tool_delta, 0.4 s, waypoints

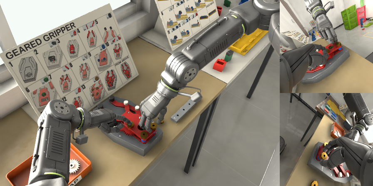R 51 622 464, 1 100 2, -82 2 -57, 26, tips 12 20 104, 21 59 106, 5 58 105, -9 35 53, -18 33 47. L -66 636 439, 35 93 -5, -68 22 -70, 0, tips 27 -65 79, 24 -92 102, 4 -33 54, -8 -31 50, -19 -31 46. Base. Camera 701, 1 72 69, 100 -1 0

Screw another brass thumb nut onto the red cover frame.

R500500501498500384499t500500500i499500500m500499500r500500501l500500502 L499501504498500500500t500500500i497510503m500500500r500500499l501500500 B499500500
